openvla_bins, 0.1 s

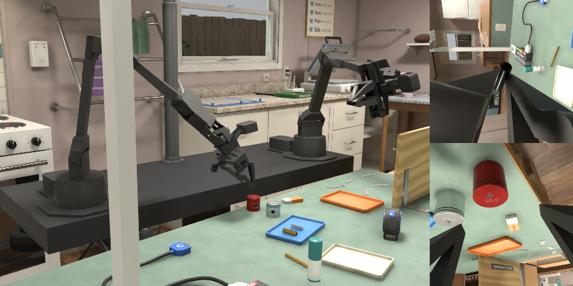R 89 104 1256, 55 76 35, -39 -14 91, 66. L 359 -107 1155, -71 37 -60, 31 93 20, 9. Camera 429, 0 -98 -19

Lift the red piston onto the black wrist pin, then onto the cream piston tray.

131 135 127 129 128 130 255 128 128 128 128 128 128 15
